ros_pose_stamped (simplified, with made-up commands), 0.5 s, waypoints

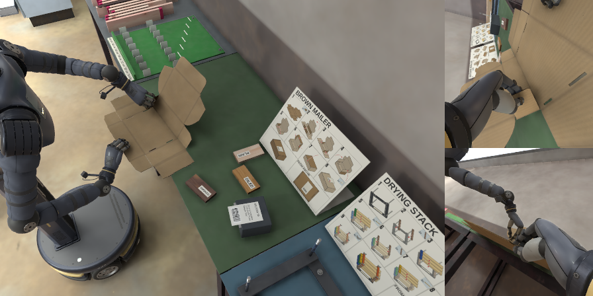R 337 -33 807, 70 65 -29, 21 20 96, 0, tips 15 40 124, 20 52 125, 3 52 125, -12 51 122, -27 49 110. L 525 85 863, 59 12 -80, -15 99 4, 0, tips 14 -42 122, 21 -55 125, 5 -53 125, -13 -52 121, -28 -50 109. Base. Camera 301 -1046 1933, 29 54 -79, 88 -48 0
right_pose: {position: {x: 0.3374, y: -0.0327, z: 0.8068}, orientation: {x: 0.320, y: 0.737, z: 0.544, w: 0.239}}
right_gripper: {position: 0.0000}
right_thumb: {thumb_x: 0.0146, thumb_y: 0.0398, thumb_z: 0.1237}
right_index: {index_x: 0.0203, index_y: 0.0519, index_z: 0.1253}
right_middle: {middle_x: 0.0029, middle_y: 0.0523, middle_z: 0.1251}
right_ring: {ring_x: -0.0124, ring_y: 0.0510, ring_z: 0.1221}
right_little: {little_x: -0.0274, little_y: 0.0490, little_z: 0.1095}
left_pose: {position: {x: 0.5254, y: 0.0848, z: 0.8628}, orientation: {x: -0.068, y: 0.946, z: 0.042, w: 0.314}}
left_gripper: {position: 0.0000}
left_thumb: {thumb_x: 0.0140, thumb_y: -0.0423, thumb_z: 0.1224}
left_index: {index_x: 0.0214, index_y: -0.0547, index_z: 0.1253}
left_middle: {middle_x: 0.0052, middle_y: -0.0527, middle_z: 0.1252}
left_ring: {ring_x: -0.0126, ring_y: -0.0522, ring_z: 0.1209}
left_little: {little_x: -0.0280, little_y: -0.0505, little_z: 0.1087}
base: {forward: 0.0000, left: 0.0000, turn_left: 0.000}

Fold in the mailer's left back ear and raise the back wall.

right_pose: {position: {x: 0.3400, y: -0.0164, z: 0.8033}, orientation: {x: 0.368, y: 0.720, z: 0.523, w: 0.268}}
right_gripper: {position: 0.0004}
right_thumb: {thumb_x: 0.0217, thumb_y: 0.0807, thumb_z: 0.0977}
right_index: {index_x: 0.0189, index_y: 0.0271, index_z: 0.1120}
right_middle: {middle_x: 0.0049, middle_y: 0.0411, middle_z: 0.1181}
right_ring: {ring_x: -0.0118, ring_y: 0.0443, ring_z: 0.1188}
right_little: {little_x: -0.0272, little_y: 0.0497, little_z: 0.1095}
left_pose: {position: {x: 0.5243, y: 0.0589, z: 0.8350}, orientation: {x: -0.143, y: 0.955, z: 0.035, w: 0.259}}
left_thumb: {thumb_x: 0.0210, thumb_y: -0.0793, thumb_z: 0.0994}
left_index: {index_x: 0.0191, index_y: -0.0317, index_z: 0.1135}
left_middle: {middle_x: 0.0049, middle_y: -0.0404, middle_z: 0.1185}
left_ring: {ring_x: -0.0116, ring_y: -0.0482, ring_z: 0.1189}
left_little: {little_x: -0.0278, little_y: -0.0503, little_z: 0.1087}
base: {forward: 0.0001, left: 0.0000, turn_left: 0.000}
